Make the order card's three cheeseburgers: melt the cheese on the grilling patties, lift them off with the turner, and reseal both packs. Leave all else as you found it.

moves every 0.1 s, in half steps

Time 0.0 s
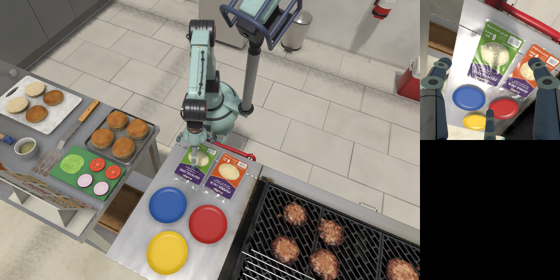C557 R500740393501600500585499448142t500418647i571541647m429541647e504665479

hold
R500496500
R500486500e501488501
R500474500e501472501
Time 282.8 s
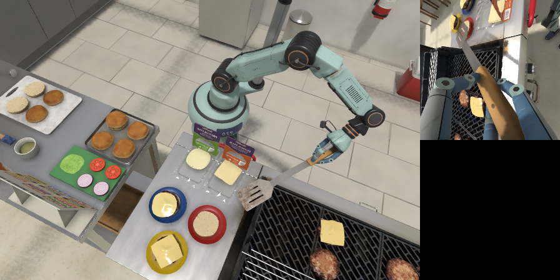C557 R623732382439571463560571538013t500472645i504507647m495506646e590649440

R548514557497468507500
R538516556498466504500
R532518550498468504500m542478451
R526522548498468504500
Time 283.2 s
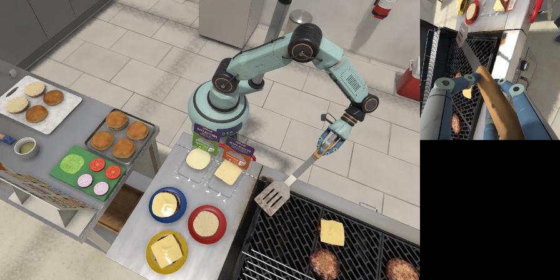C557 R631736393448567448546574549013t500472645i504507647m495507646e594647448

R529526548498468504500
R541524542497474502500
R557524533497480502500
R571524526498486501500
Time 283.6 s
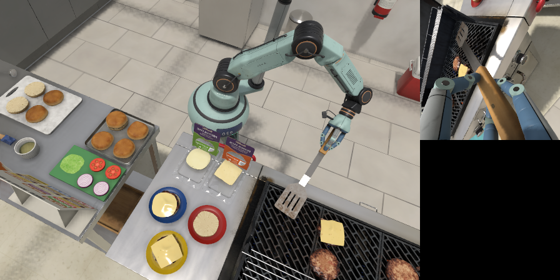C557 R641741401457565437535576555013t500472645i504507647m495507646e598649454

R581524526500490500500
R582522528498490501500
R582522531498490501500
R581524534498490501500
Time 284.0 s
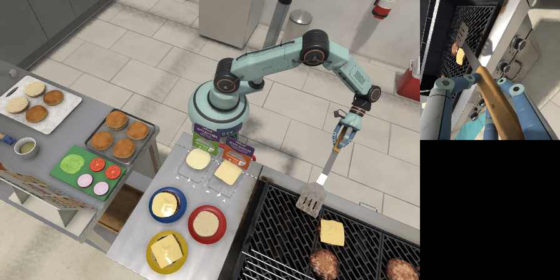C557 R659746407461564434530577557013t500472645i504507647m495507646e608659458

R580524532498490501500
R581524529498490501500
R581526529499490498500
R575528528497490499500
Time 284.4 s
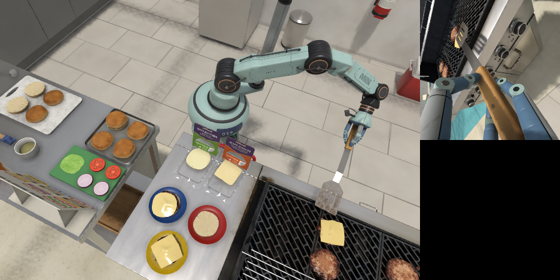C557 R677752414465564431526577558013t500472645i504507647m495507646e618674463

R566530524498490501500
R544538512500492500500
R518544498501496497500
R506542494
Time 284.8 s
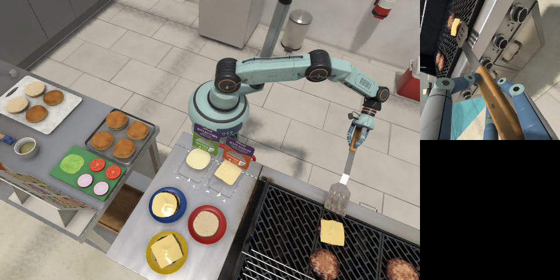C557 R685761416468564430523577559013t500472645i504507647m495507646e624687465

R501532497502500499500
R499518498
hold
hold
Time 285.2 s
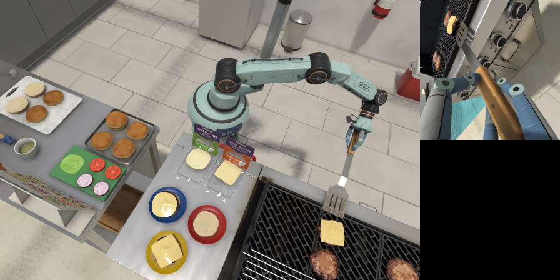C557 R685764415468564430523577560013t500472645i504507647m495507646e625690465

hold
R498502497502500499500
R484504472
R431498363
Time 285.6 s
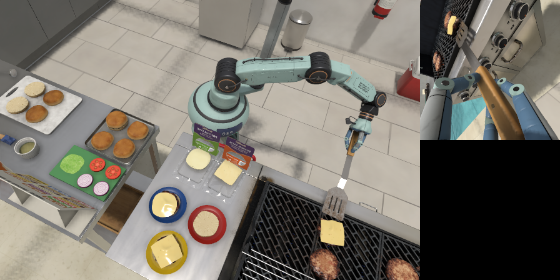C557 R682765410469564430523577560013t500472645i504507647m495506646e624688463

R386494274504500500500
R405494323
R463500436500500500500
R502516503491500504500m542478452
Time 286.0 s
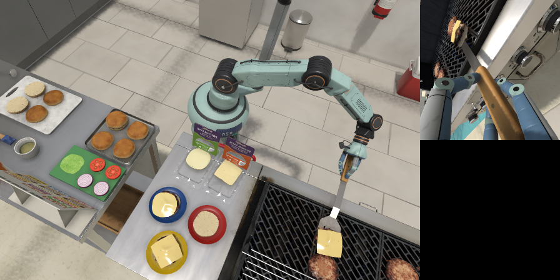C557 R667765380468564430523577559013t500472645i504507647m495506646e616678445

R510528520485500507500
R510512520484500508500
R512486523484500508500t500514495
R514472529484500508500
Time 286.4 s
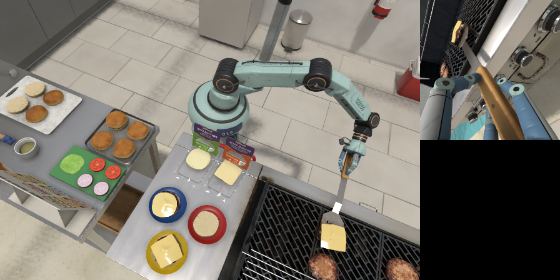C557 R669766385465555424519584551013t500473645i504507647m495507646e619684449

R513472527485500507500
R508482516
hold
hold
